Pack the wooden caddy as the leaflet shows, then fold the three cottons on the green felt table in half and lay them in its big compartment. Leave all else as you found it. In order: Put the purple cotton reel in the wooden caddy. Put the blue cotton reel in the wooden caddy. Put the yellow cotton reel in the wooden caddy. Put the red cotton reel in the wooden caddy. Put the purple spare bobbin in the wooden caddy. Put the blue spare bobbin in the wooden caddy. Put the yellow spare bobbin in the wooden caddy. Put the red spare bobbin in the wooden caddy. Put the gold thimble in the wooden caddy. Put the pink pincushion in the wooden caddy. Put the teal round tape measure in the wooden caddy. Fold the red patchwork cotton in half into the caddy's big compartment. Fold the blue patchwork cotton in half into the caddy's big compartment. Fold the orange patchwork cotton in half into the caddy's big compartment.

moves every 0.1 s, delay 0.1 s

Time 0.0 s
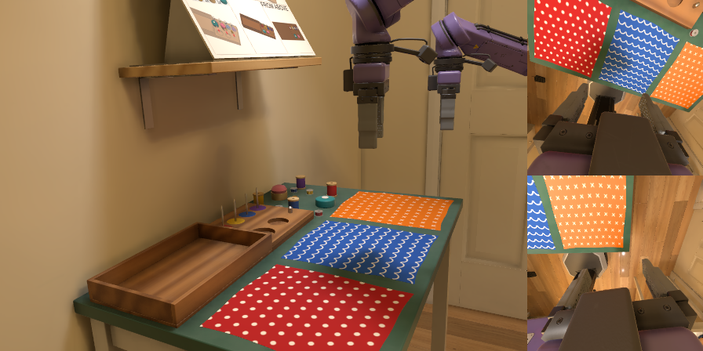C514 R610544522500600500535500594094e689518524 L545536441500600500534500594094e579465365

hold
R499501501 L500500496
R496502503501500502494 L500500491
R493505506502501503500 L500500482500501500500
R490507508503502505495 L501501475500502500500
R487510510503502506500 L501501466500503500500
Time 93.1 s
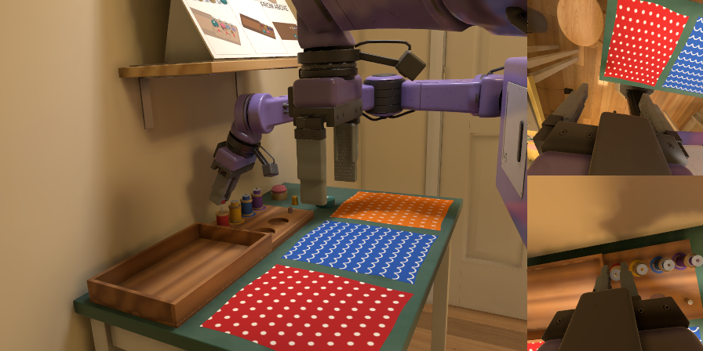C514 R471572484457587525550500587020e569521510 L518538378500600500549500587094e547493300

R500503500
R500503500
R500505500
R500505500
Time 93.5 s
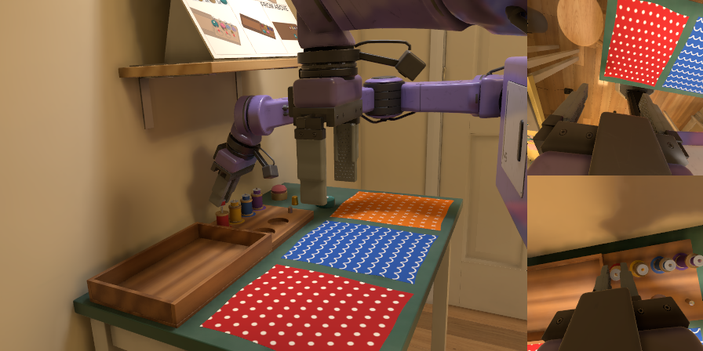C514 R471573484457587525550500587020e569523510 L518538378500600500549500587094e547493300

R500506500
R500506500
R501506500
R501505500
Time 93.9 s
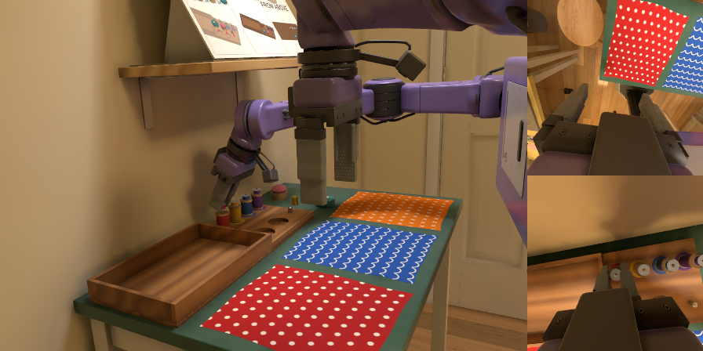C514 R471575484457587525550500587020e569524510 L518538378500600500549500587094e547493300

R500504500
R500503500
R500502500
R500501500500500501497
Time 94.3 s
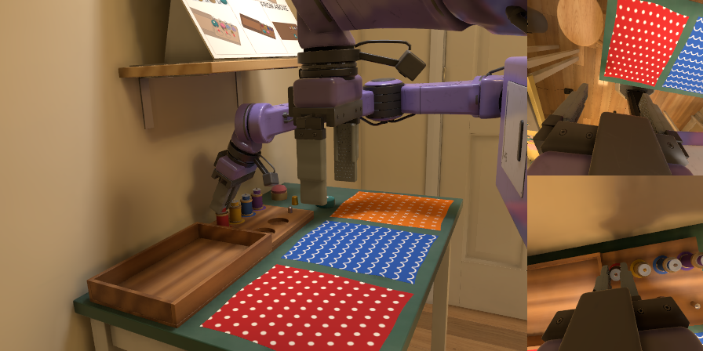C514 R471577484457587525550500587020e569524510 L518538378500600500549500587094e547493300

R500501500500500501497
R500500500500500500497
R500500500500500500497
hold
hold
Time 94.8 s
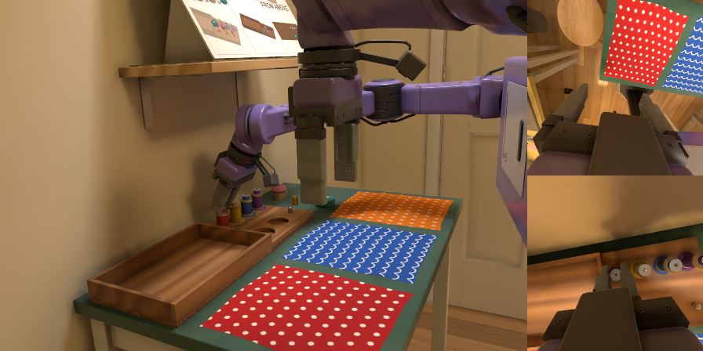C514 R471577484456586525550500587020e569524510 L518538378500600500549500587094e547493300

hold
R501500500500500500497
R501500500500500500497
R500500500500500500497
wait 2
R500500500500500500510
hold
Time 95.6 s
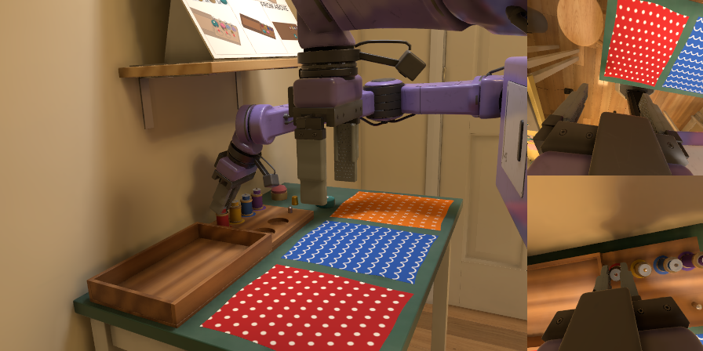C514 R471577484456587525550500587021e569524510 L518538378500600500549500587094e547493300

hold
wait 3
R503496498
R507491496
R511485495
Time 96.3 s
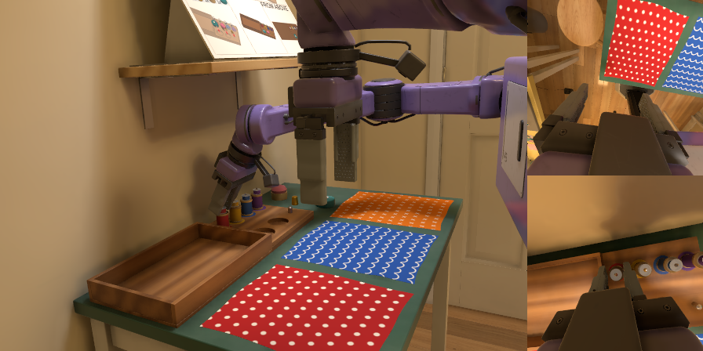C514 R472576484456587525550500587030e569523511 L518538378500600500549500587094e547493300

R515483497e506494509
R520488506e513496516
R525495518e521499524
R530502530e527500529
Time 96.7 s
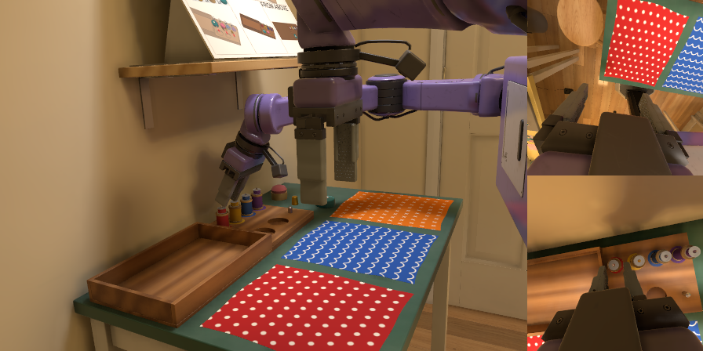C514 R478571484456586525550500587030e574522517 L518538378500600500549500587094e547493300

R532504536e534502532
R533506538e535504530
R534506539500500499500
R534506539
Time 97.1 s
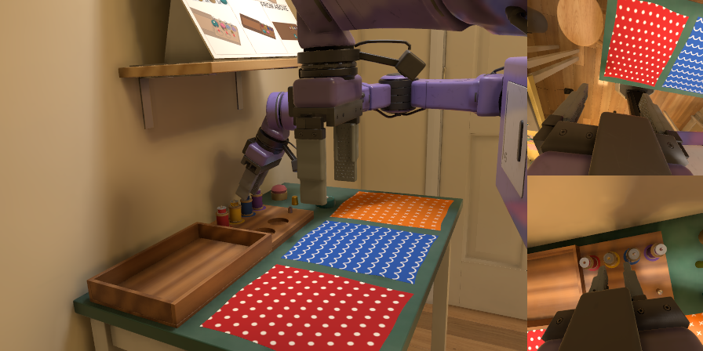C514 R489573497456586525550500587030e587523528 L518538378500600500550500587094e547493300

R534506539
R533506539e541503521
R533506539e542504517
R531506537e540505514
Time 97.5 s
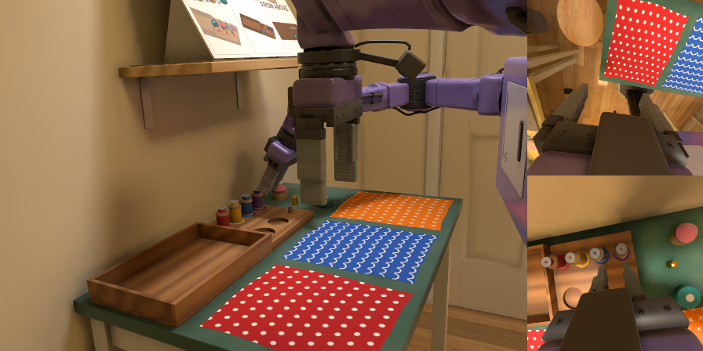C514 R501575512456586525550500587030e602523537 L518538378500600500549500587094e547493300

R529505534e537503511
R526506531e533503508
R524506528
R519509525
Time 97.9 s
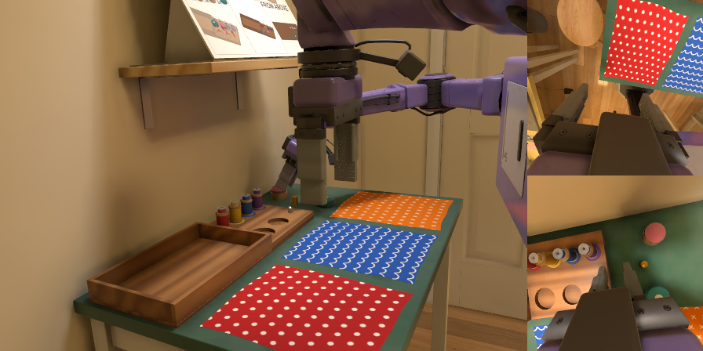C514 R511577525457587525550500587030e615524541 L518538378500600500549500587094e547493300

R515511522
R511512518
R508510515
R505507511
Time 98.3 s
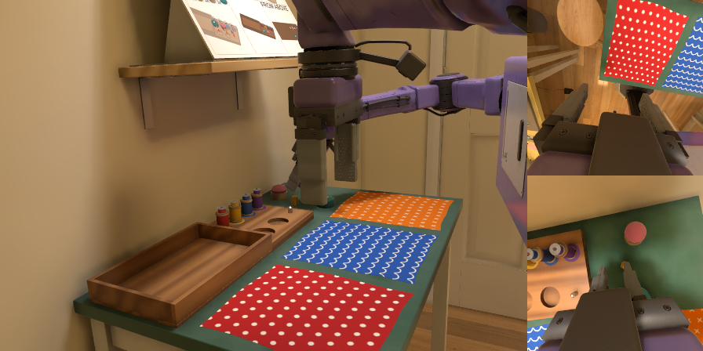C514 R516581532457587525550500587030e621525542 L518538378500600500549500587094e547493300

R504505508
R503503505
hold
R500501501
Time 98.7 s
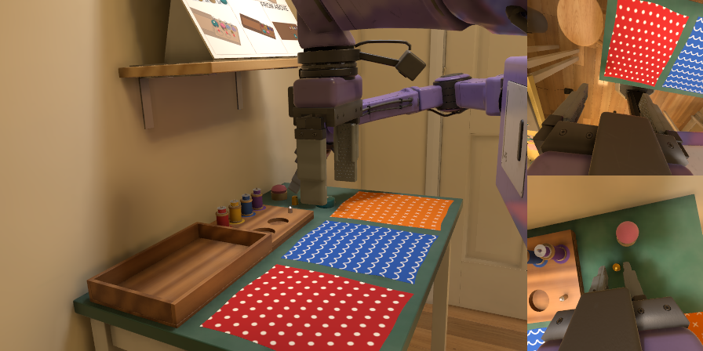C514 R518582535457587525550500587030e622525542 L518538378500600500549500587094e547493300

hold
hold
hold
R499505501
R497509501
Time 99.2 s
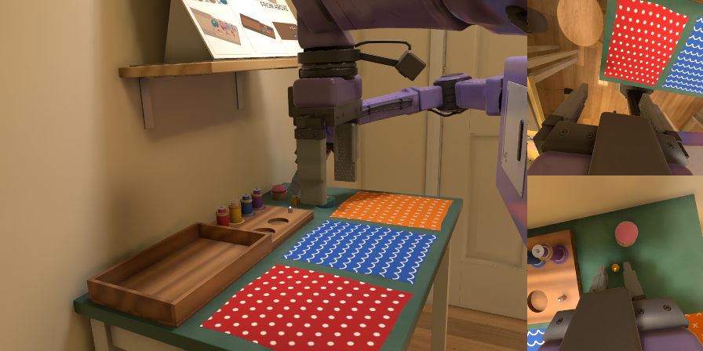C514 R518583536457587525550500587030e622525542 L518538378500600500549500587094e547493300

R496514502
R495514502
R496512502
R497509501
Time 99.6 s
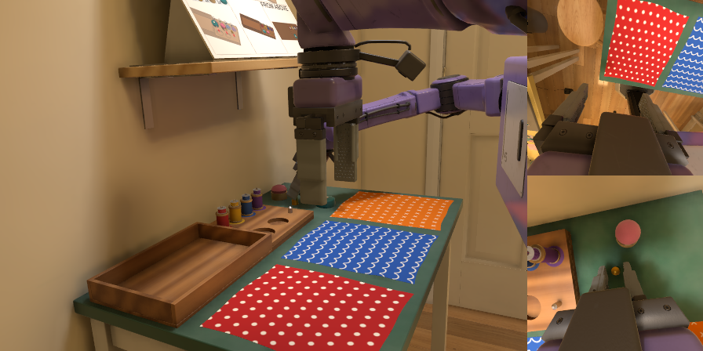C514 R516588536457587525550500587030e620526541 L518538378500600500549500587094e547493300

R498506500
hold
hold
hold
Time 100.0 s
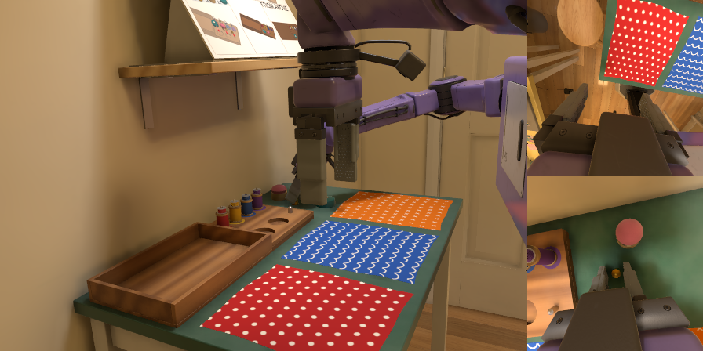C514 R515590536457587525550500587030e619527541 L518538378500600500549500587094e547493300

R500500500500500500497
hold
R500500501500500500497
hold
R500500500500500500497
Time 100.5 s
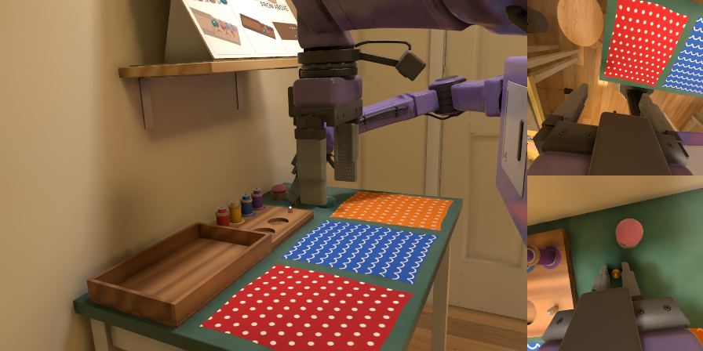C514 R515590536457587525550500587025e619527541 L518538378500600500549500587094e547493300

hold
R500500500500500500497
hold
R500500500500500500497
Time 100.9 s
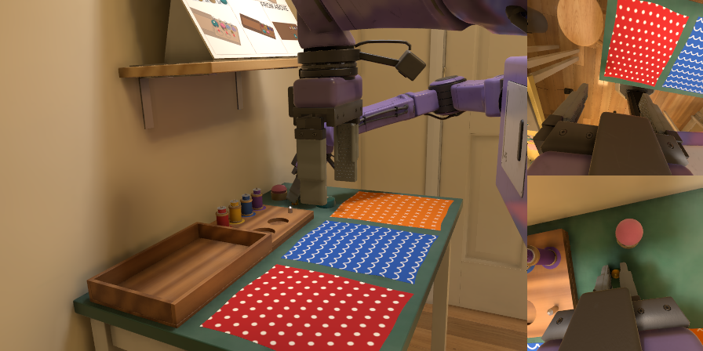C514 R515590536457587525550500587019e619527541 L518538378500600500549500587094e547493300

hold
R500500500500500500497
hold
R500500500500500500497
R500500500500500500497
R500500500500500500497
R500500500500500500497
R500500500500500500497
R500500500500500500497
R500497500500500500497
R501491500500500500497
R500484500500500500497
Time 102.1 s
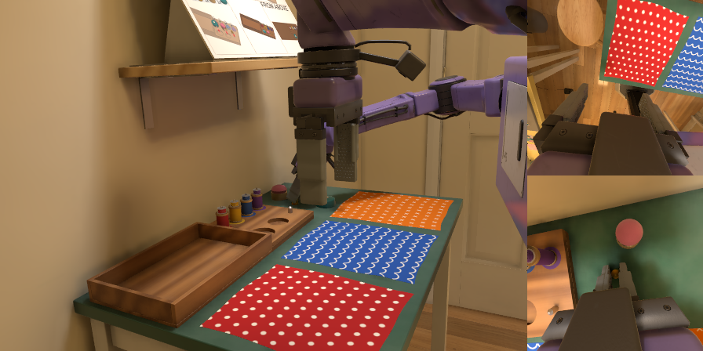C514 R515589537457587525550500587017e620526541 L518538378500600500549500587094e547493300

R500477499500500500497
R499475493500500500497e500497500
R497477484500500500497
R495484473500500500497
